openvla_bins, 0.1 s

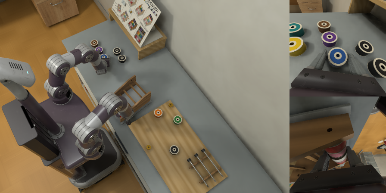R -176 70 1603, -34 -9 94, -77 60 -22, 55. L -299 -284 1824, -6 -48 87, 100 -3 5, 69. Base. Camera 1548, 2 -43 -90

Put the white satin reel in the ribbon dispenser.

128 128 128 128 128 128 189 128 128 128 128 128 128 124 128 128 128
